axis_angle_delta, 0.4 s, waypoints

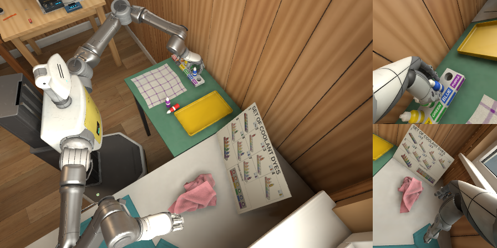R 377 -560 233, 0 0 -100, 100 0 0, 104, tips 9 -10 133, 25 112 135, 7 113 135, -11 113 131. L 697 246 55, 0 0 -100, -100 9 0, 28, tips 15 -28 134, 26 -71 136, 7 -72 135, -11 -46 61. Base. Camera 444 -666 1154, 10 46 -88, 98 -22 0

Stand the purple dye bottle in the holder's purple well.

right position: 0.0 0.0 0.0; rotation: -0.69 -0.73 0.03 0.1
left position: 0.1 0.0 0.2; gripper: 3.8; thumb: -0.1 0.4 0.0; index: -0.1 -0.7 -0.1; middle: 0.0 -0.6 0.0; ring: 0.0 0.2 1.0
